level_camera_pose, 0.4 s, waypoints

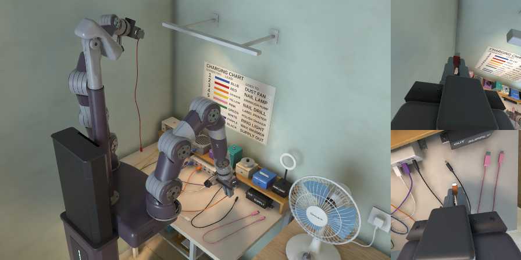R 194 1067 1264, 23 96 18, 66 -1 -75, 11. L -226 479 1616, 39 42 82, 87 11 -47, 15. Base. Camera 1154, 2 51 86, 100 -4 0
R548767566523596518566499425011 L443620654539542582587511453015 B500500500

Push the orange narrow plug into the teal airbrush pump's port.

R544765567521596519572499430000 L444620654539542582587510453000
